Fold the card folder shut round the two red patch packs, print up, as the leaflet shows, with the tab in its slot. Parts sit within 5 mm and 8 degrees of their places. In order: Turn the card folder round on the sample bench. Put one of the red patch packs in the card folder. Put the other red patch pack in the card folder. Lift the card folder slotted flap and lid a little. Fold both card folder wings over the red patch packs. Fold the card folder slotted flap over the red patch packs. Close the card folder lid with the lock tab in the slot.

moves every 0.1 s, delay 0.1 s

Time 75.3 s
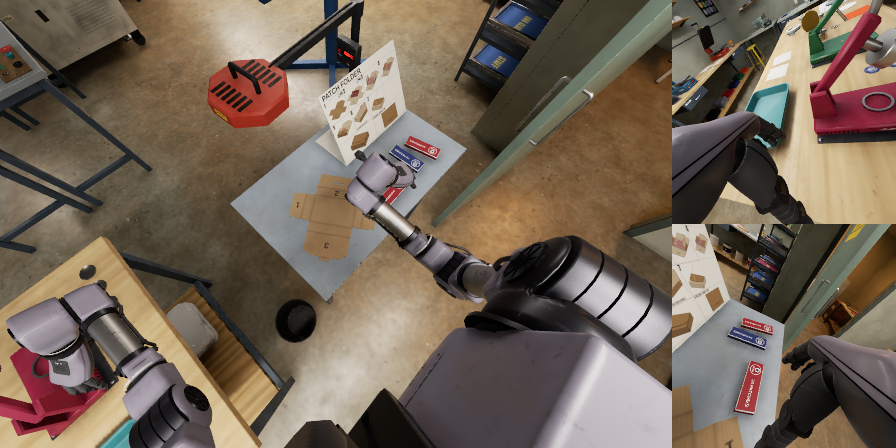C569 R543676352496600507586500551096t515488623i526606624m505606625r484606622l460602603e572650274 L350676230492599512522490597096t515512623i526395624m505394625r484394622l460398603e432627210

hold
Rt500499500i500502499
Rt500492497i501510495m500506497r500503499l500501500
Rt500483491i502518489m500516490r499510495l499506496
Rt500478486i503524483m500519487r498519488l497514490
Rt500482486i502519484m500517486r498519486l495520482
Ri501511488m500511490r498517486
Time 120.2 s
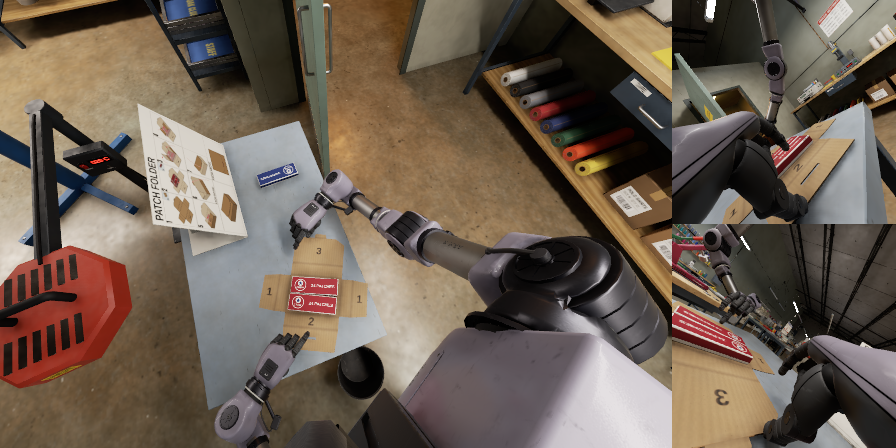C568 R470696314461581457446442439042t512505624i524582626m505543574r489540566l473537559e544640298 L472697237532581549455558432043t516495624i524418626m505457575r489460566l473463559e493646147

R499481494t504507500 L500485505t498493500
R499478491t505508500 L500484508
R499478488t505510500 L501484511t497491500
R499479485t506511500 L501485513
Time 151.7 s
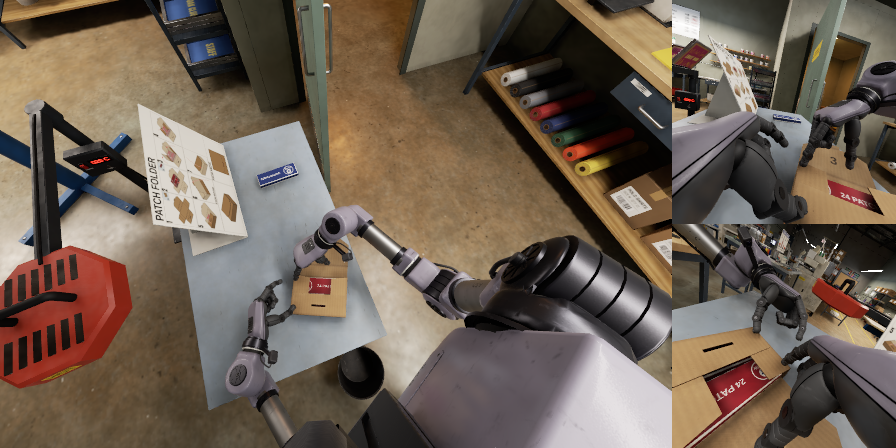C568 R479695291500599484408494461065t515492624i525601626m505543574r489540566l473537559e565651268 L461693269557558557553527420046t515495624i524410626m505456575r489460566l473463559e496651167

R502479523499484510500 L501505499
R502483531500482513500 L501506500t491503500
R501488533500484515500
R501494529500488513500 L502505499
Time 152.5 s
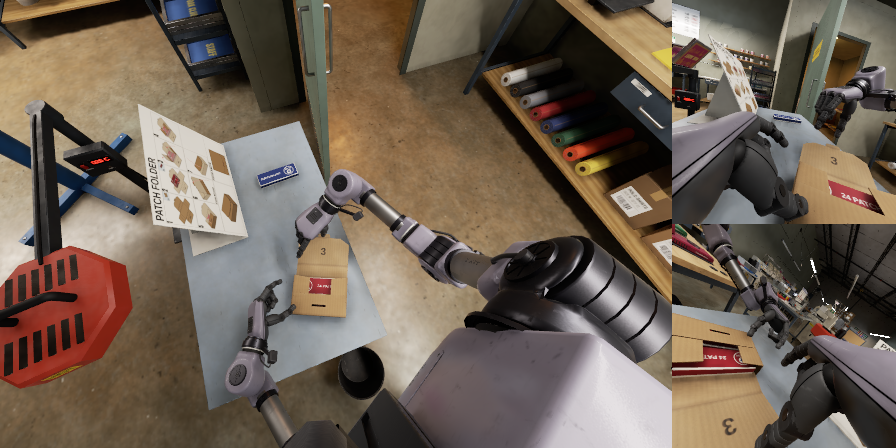C568 R479686309479596480430471435064t515492624i525600625m505543574r489540566l473537559e563647287 L460694269558558557553526420046t516494625i524410626m505456575r489460566l473463559e496651167

L502504499
hold
Lt489505498
Lt489505498
hold
R500501501t500503500i500497500
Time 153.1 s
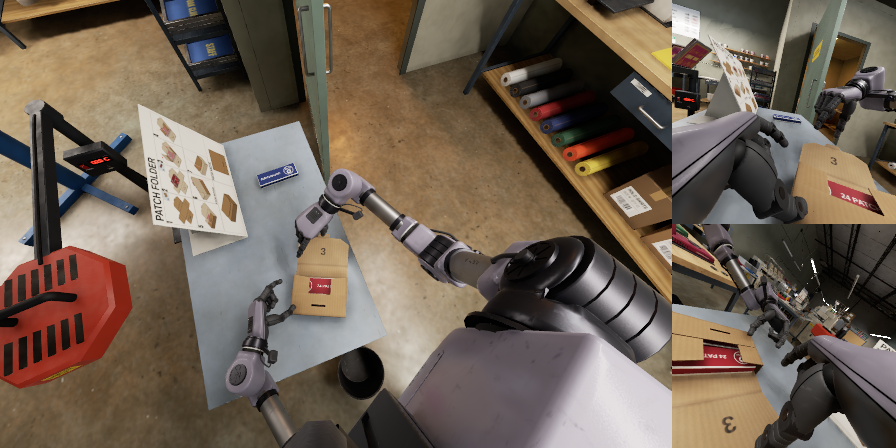C568 R479686309479596480430471435064t515492624i525600625m505543574r489540566l473537559e563647287 L460694269558558557553527420047t515496624i524410626m505456575r489460566l473463559e496651167

R501504505501498500500t500506500i500494500 L502502497
R503507511502496499500t500509500i499491500 L501500496
R503512517502495498500t500510500i499490500 L501501496
R502517520503494497500t500511500i499490500 L500503497t492504499
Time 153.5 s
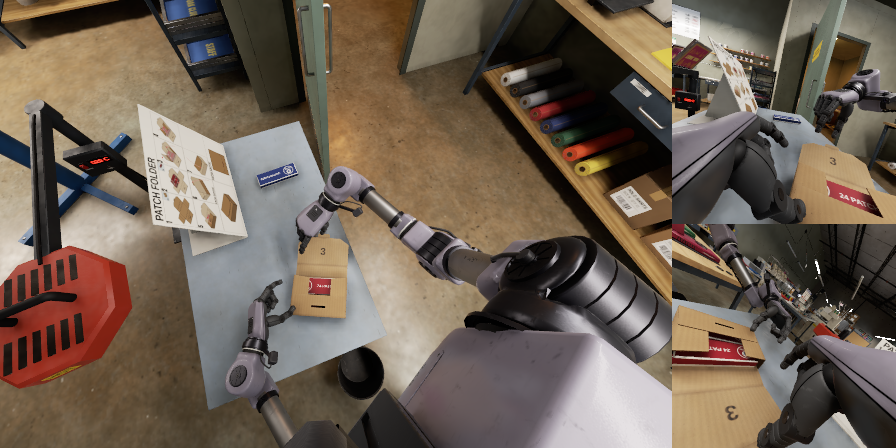C568 R480690314482596481433474431048t515503624i524589625m505543574r489540566l473537559e561646290 L461693268557558558553527420048t512497624i524410626m505456575r489460566l473463559e497651167

R501521516504495496500t499506500i499494500 L500504498t494503499
R501522510504496496500t500506500i500495500 L500505499t494502499
R501523503504498496500t500502500i500498500 Lt495502499
R501521500505500496500m500500499r500500499l500500499 Lt494501499
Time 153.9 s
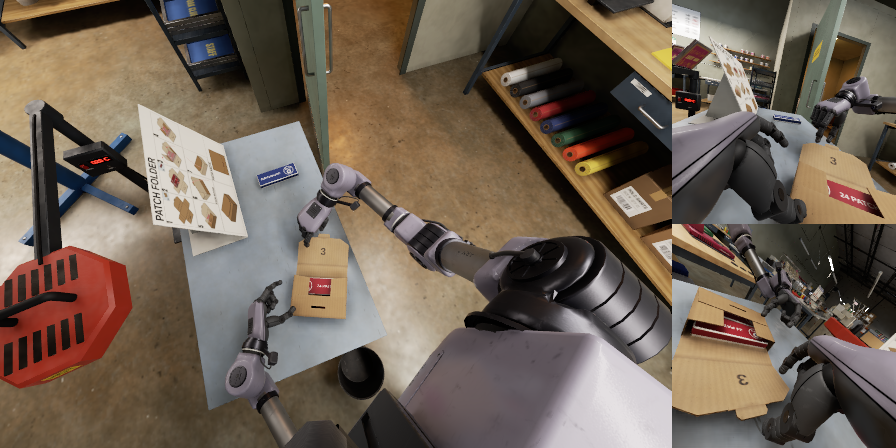C568 R480698318487598485435480426039t515509624i524583625m505543574r489540566l473537559e556644293 L460693268557558557553527420049t514497623i524410626m505456575r489460566l473463559e497651167

R501517498505503496500t500501500i500499500m500500501r500499500l500500501 Lt494501499
R501513497505506496500t500500501i500498500m500501500r500500499l500500499 Lt494500500
R500508494504508497500t500500501m500500499 L501504499t495500500
R499504492503510497500t500501500i500499500m500500501r500500501l500501500
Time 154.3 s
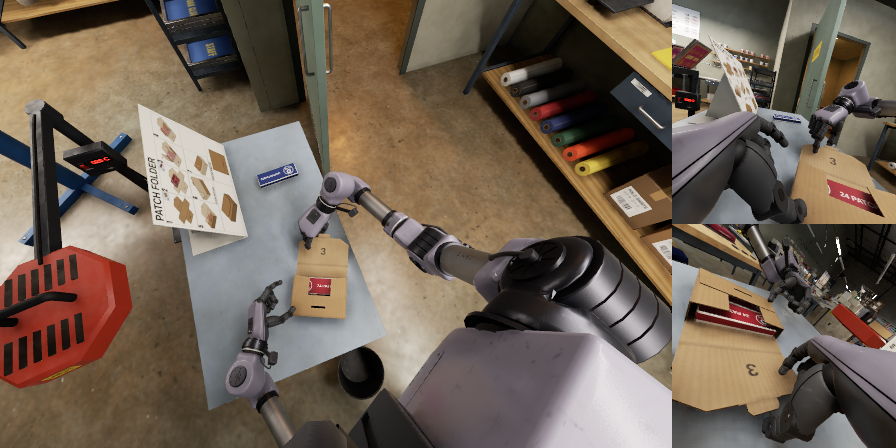C568 R481704317492599492430489430038t515509625i524582625m505544574r489540565l473537559e557646290 L460693268557558557553527420048t514496624i524410626m505456575r489460566l473463559e496651167

R500502493503511496500t500500499i500499500m500499500r500500501l500500501 Lt495500500
R502502494504512495500r500500499l500500499
R502503494504512495500m500500499l500500499 Lt495500500
R501503494503513495500
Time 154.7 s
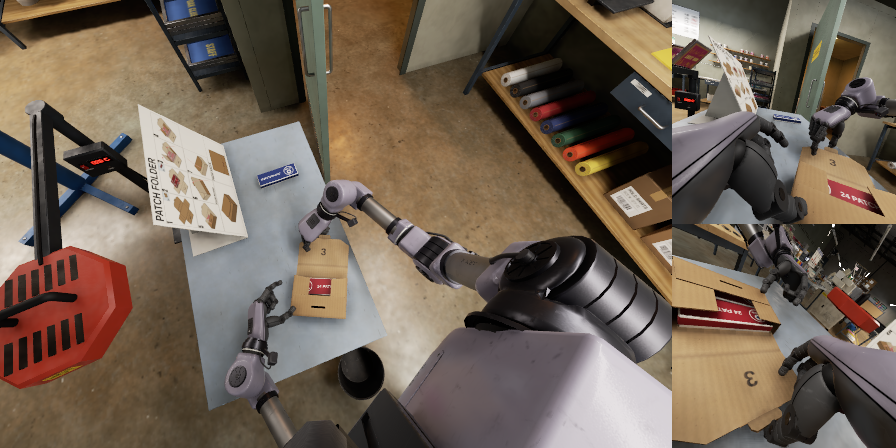C568 R481704315498600499418497443039t512508624i523580625m505543573r489540565l473538558e561648284 L460694268557559557553527419047t515495624i524410626m505456575r489460566l473463559e496651167

R501502494503513495500m500501499
R502502494503514495500
R503503494501514498500
R503503494499512500500t503503500
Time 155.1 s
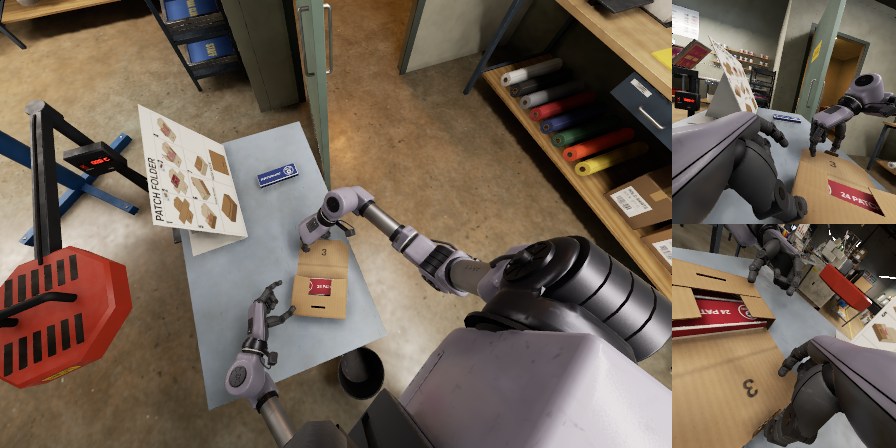C568 R482705313502600501409503458039t512507624i523580625m505544573r489540564l473538558e565649280 L460694268557559557553527419046t515495624i524410626m505456575r489460566l473463559e496651167

R502502495499508501500 Lt494502500
hold
Rt503504501i500502500m500500502r500500502l500500501
Rt503504501 Lt494503499
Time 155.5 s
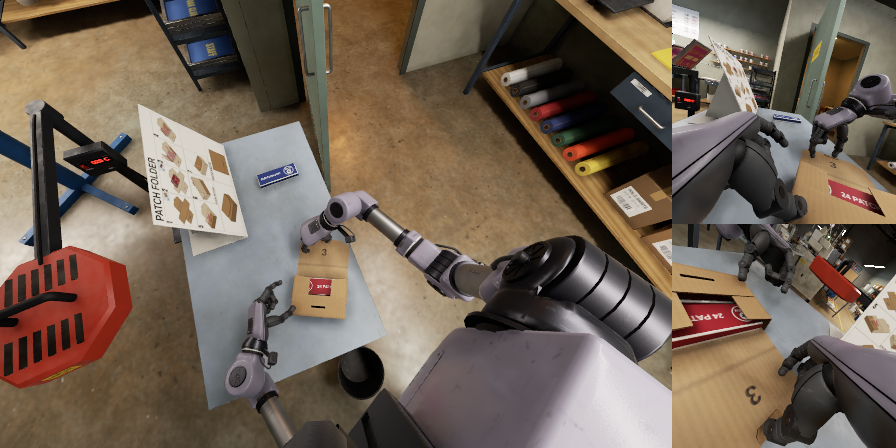C568 R482705312502600501407502465038t514509624i524580625m505544573r489540565l473538558e566649278 L460693268557559557553527419046t515494625i524410626m505456575r489460566l473463559e496651167

hold
hold
R500500499t502503500 L500500499500500500500t494503499
Lt494504499
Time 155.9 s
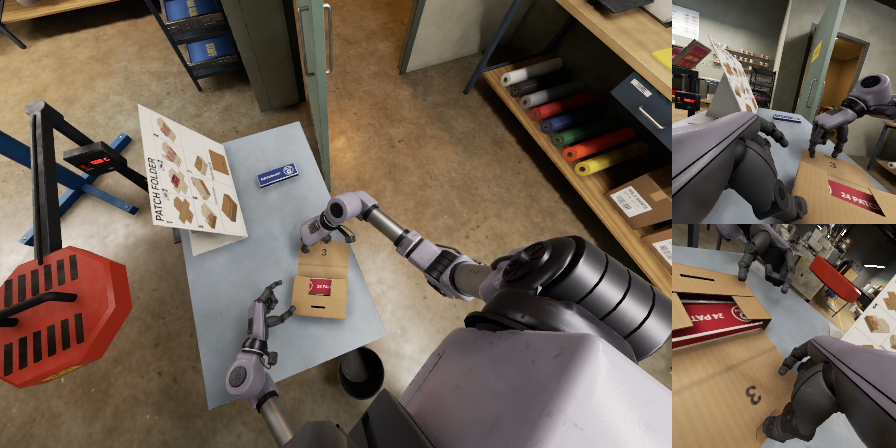C568 R482705312502600500407502465037t515511624i524582625m505544574r489540566l473538559e566649278 L460693268558558557553526419047t514496624i524410626m505456575r489460566l473463559e496651167

hold
hold
Lt496502500
R500501500 L501502499
L501503499t497501500
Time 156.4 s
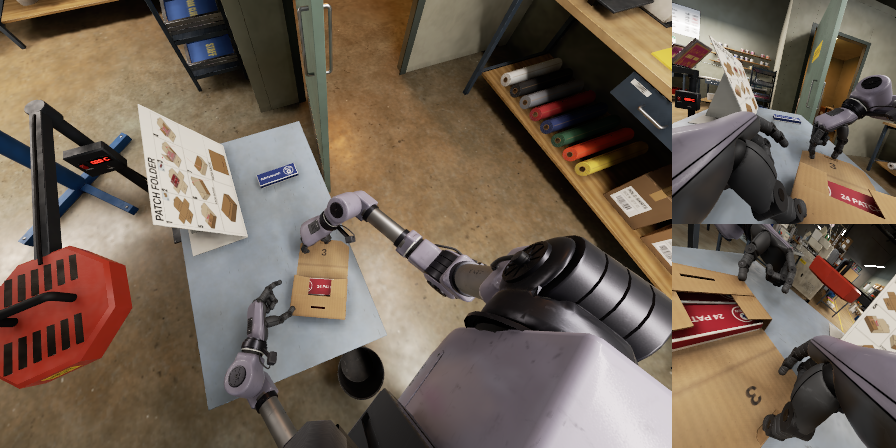C568 R482705312502600500407502465036t516511624i524582625m505544574r489540566l473538559e566649278 L460693268558558557553526420048t513496624i524410626m505456575r489460566l473463559e496651167

R500502500 L502504498501501502500
Rt500501500 L503505498t498501500
L503506498500500502500
hold
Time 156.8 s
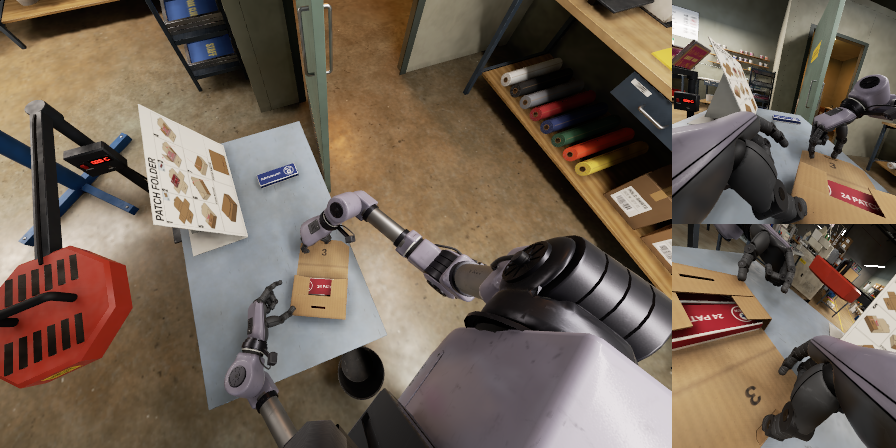C568 R482705312502600500406502465037t516511624i524582625m505544574r489540566l473538559e566649278 L460694268557559557552527419046t516494624i524410626m505456575r489460566l473463559e496651167

Rt499502500
Lt495504499
Lt495505499
Rt499502500
Rt498502500
Lt494506500
hold
R501502500
Lt494506499
hold
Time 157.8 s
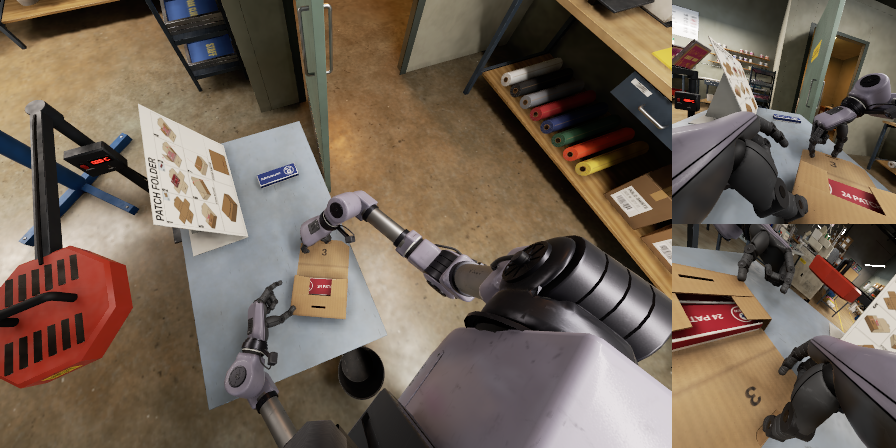C568 R482705312502600500406502465037t515511624i524582625m505544574r489540566l473538559e566649278 L460694268557559557553527419046t516495624i524410626m505456575r489460566l473463559e496651167

Lt494507499
Lt493507499
hold
Lt493507499
Lt493508498
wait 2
R503495501499499505500t498500500i500501500
R505488502497497510500t498496500i500504500 Lt493507499
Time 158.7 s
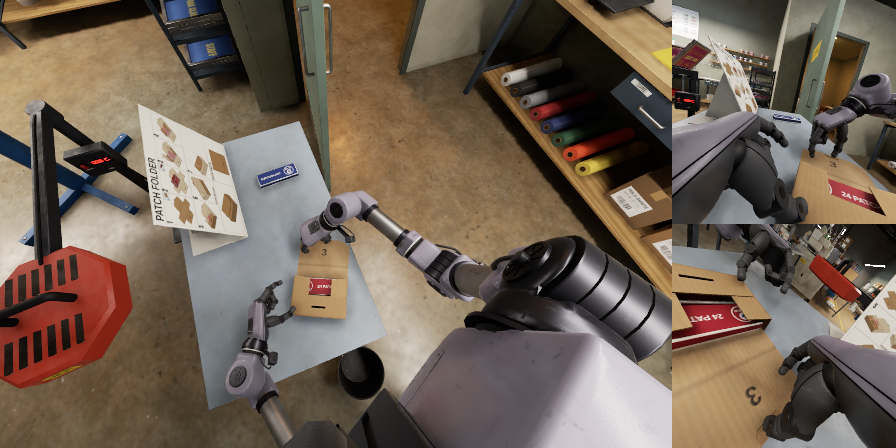C568 R482704312500600500407500464036t514511624i524582625m505544574r489540566l473538559e567649278 L460694268557559557553527419047t516496624i524410626m505456575r489460566l473463559e496651167

R507483506495494513500t499494500i500505500 Lt492506499
R507482509493492514500t500493500 Lt493505499
R509487512492491515500t501497500
R513495513492490516500t502499500 Lt493504499
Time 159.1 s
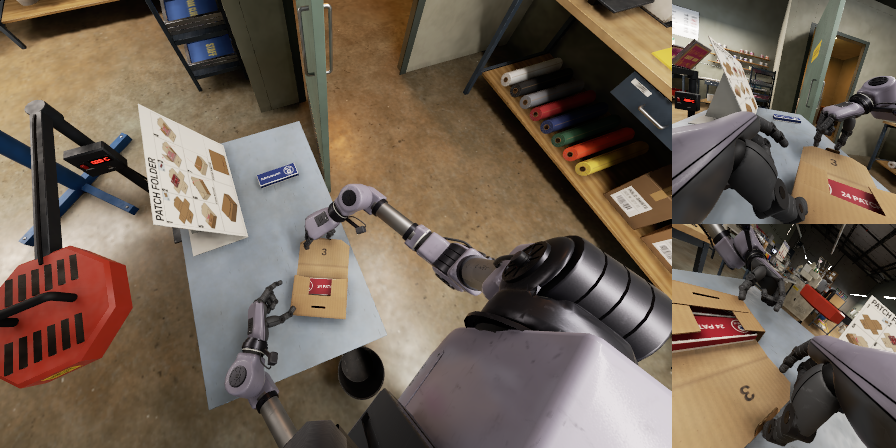C568 R484697315481598490413478456045t513505624i524587625m505544574r489540566l473538559e572647284 L460694268557559557553527419047t516495624i524410626m505456575r489460566l473463559e496651167

R515504510492490515500
R513509505491491514500
R512509498490491514500 Lt493504499
R510506492491491514500
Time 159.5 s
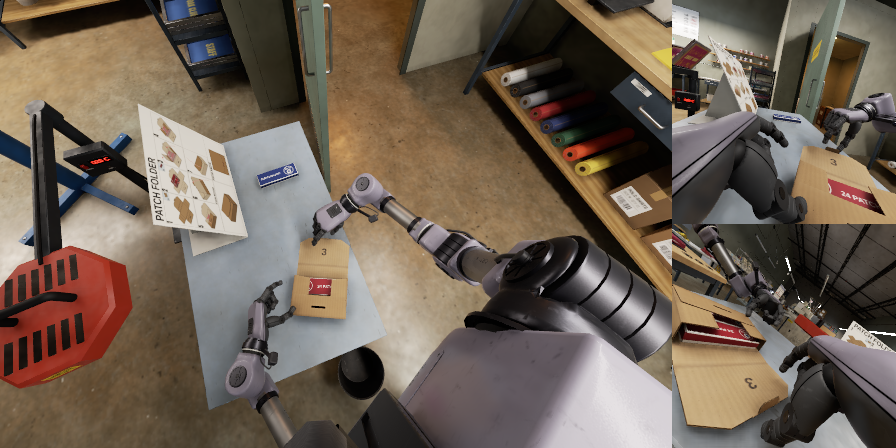C568 R489699317461588472429452449045t515505624i524587625m505544574r489540566l473538559e571646288 L461694268557559557553527419047t516495623i524410626m505456575r489460566l473463559e496651167

R507502489492492511500
R504497488493494508500
R502488489496497505500
R501480488497499502500
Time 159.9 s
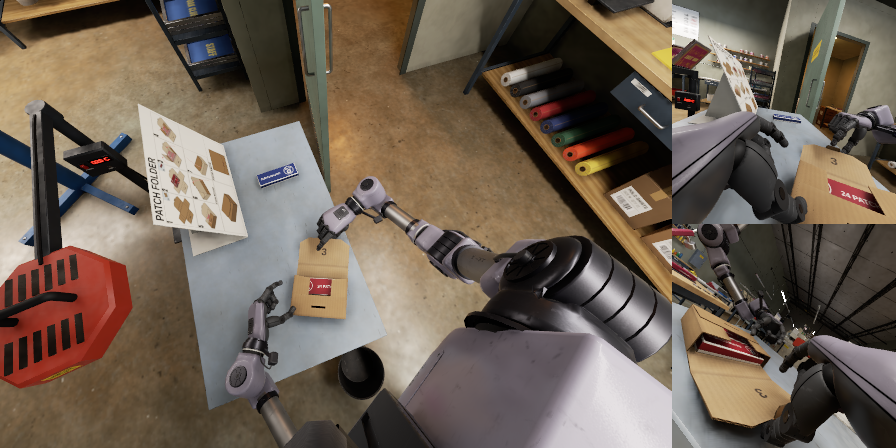C568 R491696312454580462439440448045t515505624i524587625m505544574r489540566l473538559e569646288 L461694268557559557553527419047t515495623i524410626m505456575r489460566l473463559e497651167

R500470484498501502500 L502504499
R499463478497502503500t500501500
R500463469496502504500 Lt493503499
R499466462496502504500
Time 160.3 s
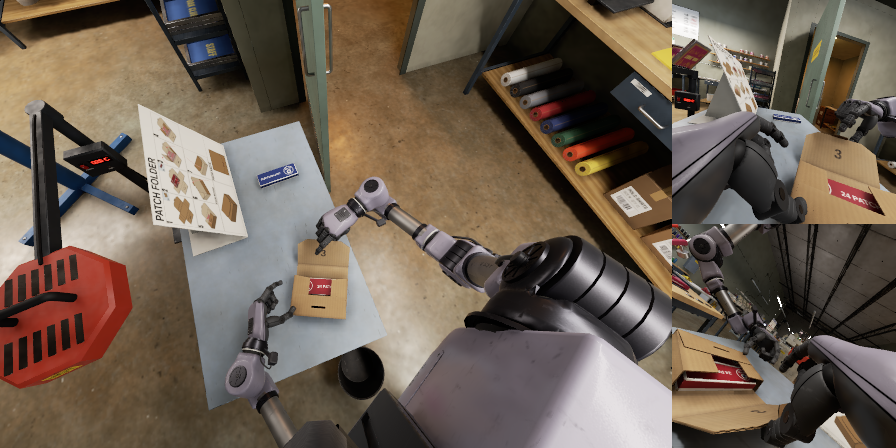C568 R490681301450577460440436452046t514505624i524587625m505544574r489540566l473538559e578647281 L461694268557559557553527419047t515495623i524410626m505456575r489460566l473463559e496651167

R499473457496503504500
R498480455496503504500 Lt493502500
R498489452496503505500t502502500
R498498453497504505500
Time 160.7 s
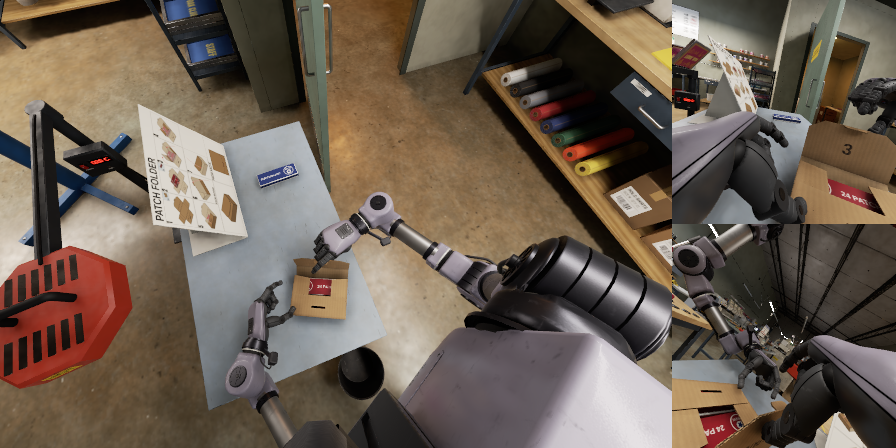C568 R489674283444572460442431457045t514506624i524587625m505544574r489540566l473538559e585648266 L461694268557559557553527419047t516495623i524410626m505456575r489460566l473463559e496651167

R498506455497505504500
R498513460496505504500
R499517470496505505500
R500518481497504504500 Lt493502500
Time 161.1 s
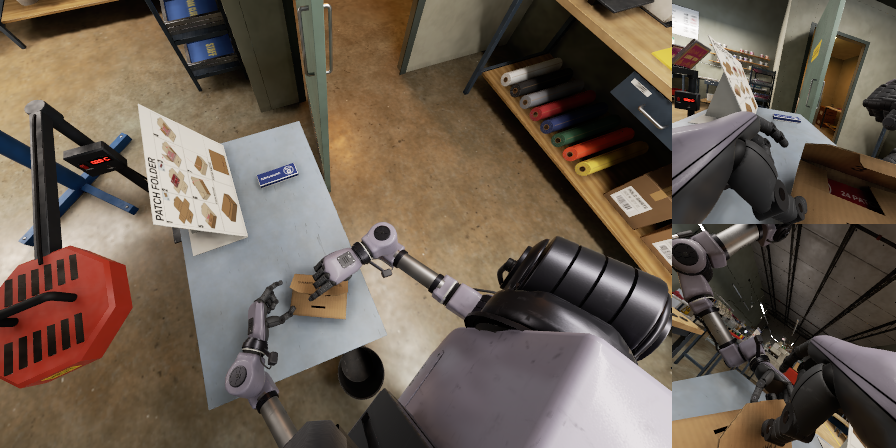C568 R488678269437567461443426464044t515506624i524587625m505544574r489540566l473538559e586647248 L461694268557559557553527419046t516494623i524410626m505456575r489460566l473463559e496651167

R501517489498502503500
R501515494498501502500
R501511497
R500508498t502499500
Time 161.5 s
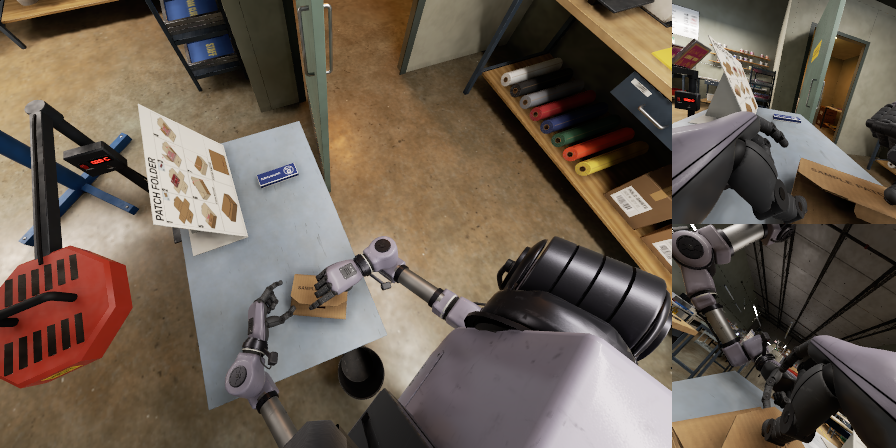C568 R488684266434564461445423467043t515507624i524587625m505544574r489540566l473538559e585647245 L461694268557559557553527419046t516494624i524410626m505456575r489460566l473463559e496651167

R500505498
Rt501498500
R500501500500500500500 Lt492503499
hold
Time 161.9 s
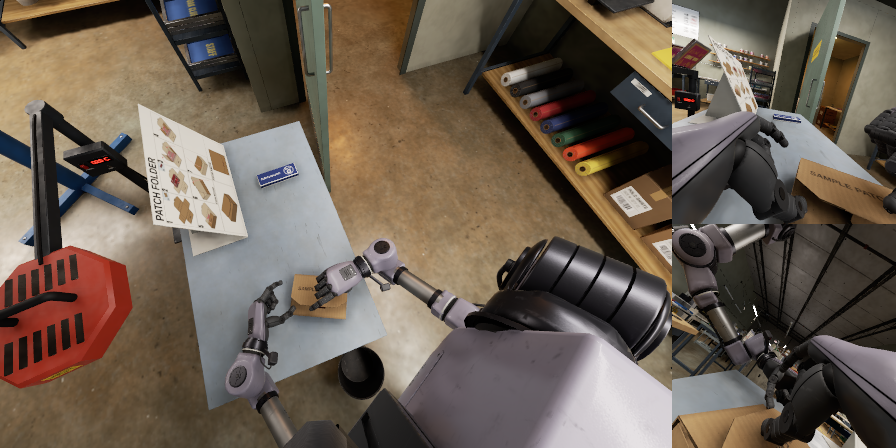C568 R488685266434564461445423467043t516507624i524587625m505544574r489540566l473538559e584648245 L461694268557559557553527419046t516494624i524410626m505456575r489460566l473463559e496651167

hold
Lt492504500
hold
Rt499498500
hold
R501503500 Lt492504499
R501506500
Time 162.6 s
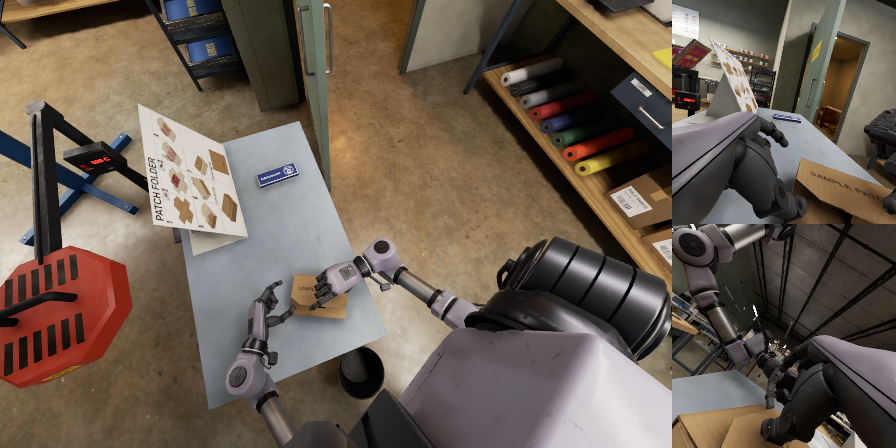C568 R488686266434564461445423467043t516507624i524587625m505544574r489540566l473538559e584648245 L460694268557559557553527419046t516494624i524410626m505456575r489460566l473463559e496651167

R501507500t499498500 Lt492505499
R500506499
R500504500
R500502500t499497500 Lt492506499
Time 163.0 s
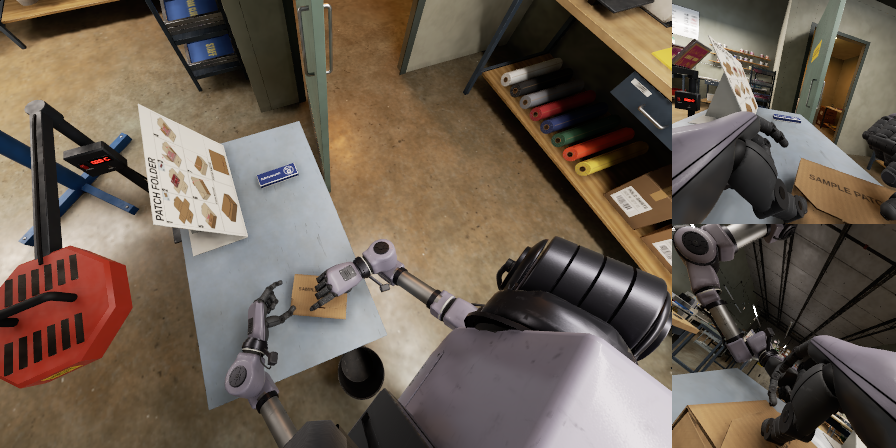C568 R488688266434564461445423467042t516508624i524587625m505544574r489540566l473538559e583648245 L460694268557559557553527419046t515494624i524410626m505456575r489460566l473463559e496651167

hold
Rt498496500
R500500499t498495500i500501500 L502504499t492507499i500499500
R501495500t498490499i500505500 L502499498t491511498i500496500
R502489502t498486499i501508500 L501492496t492516498i501493500
R505479508t499486499i501509500 L498481489t493516498
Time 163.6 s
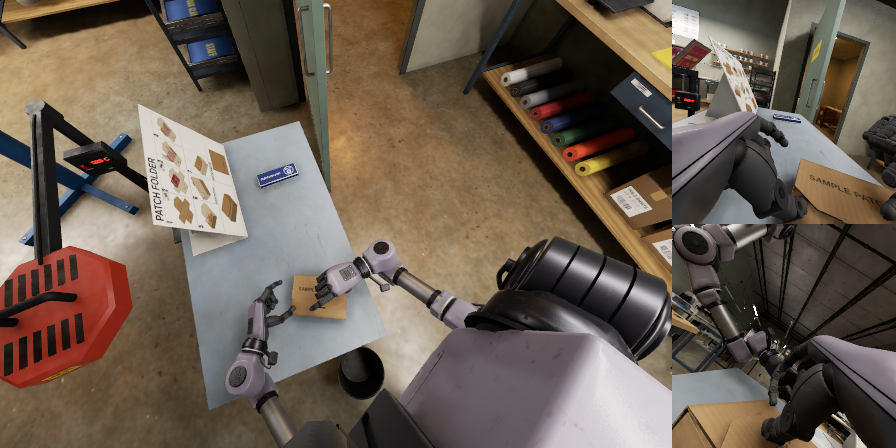C568 R489686266434565461444424467053t514500624i525592626m505544574r489540566l473538559e584648245 L461692268557559557553527419054t511501624i525406626m505456575r489460566l473463559e497650166

R508470515t501494500 L494471481t497512498i500496500
R511467524t501500501 L490467474t505499501
R513468528 L489468470t507494502
R512474527 L490474470
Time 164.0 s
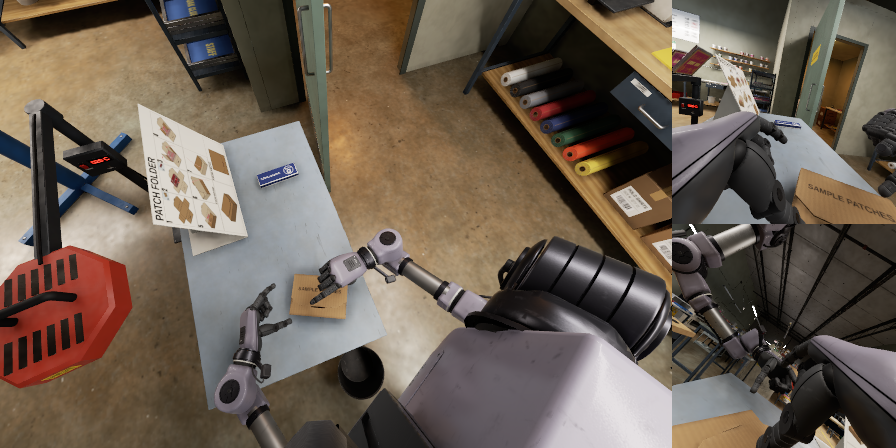C568 R493673275435565461444424467061t515494624i525598626m505544574r489540566l473538559e592645253 L457679258556559557553528420064t512508623i525402626m505456575r489460566l473463559e494648153

R509483521 L493483476
R505491512 L496491487t501499500
R502497504 Lt501499500
L500500500
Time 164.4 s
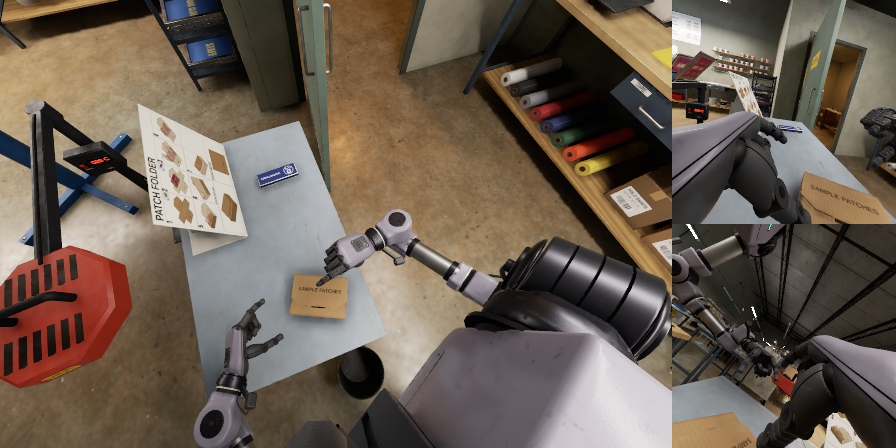C568 R495668281434564461445424467060t515495625i525598626m505544574r489540566l473538559e596644259 L455675251556559557552528419061t514505624i525402626m505456575r489460566l473463559e491646145

hold
hold
hold
hold
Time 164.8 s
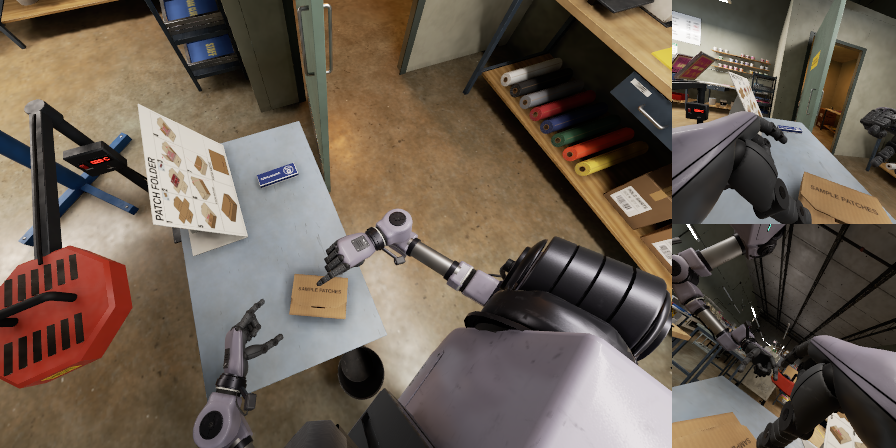C568 R495668281434564461445423467060t515495625i525598626m505544574r489540566l473538559e596644259 L455675251557559557552528419060t515505624i525402626m505456575r489460566l473463559e491646145

hold
hold
hold
hold
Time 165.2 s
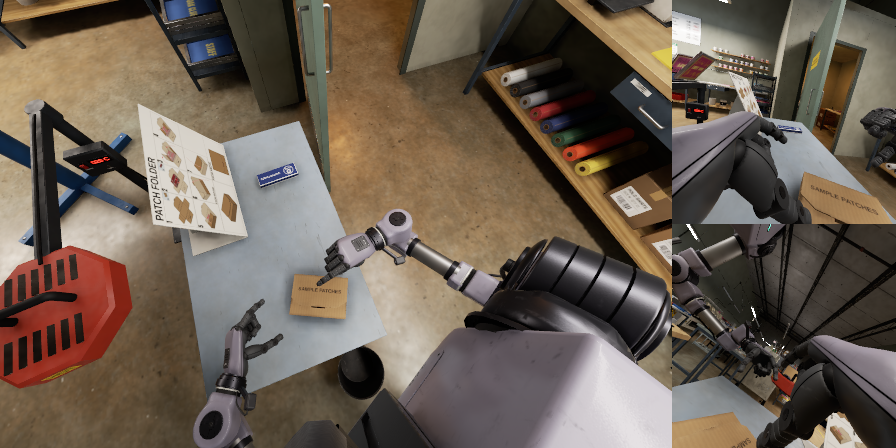C568 R496668281434564461445423467060t515495625i525598626m505544574r489540566l473538559e596644259 L455675251557559557552528419060t515505624i525402626m505456575r489460566l473463559e491646145

done
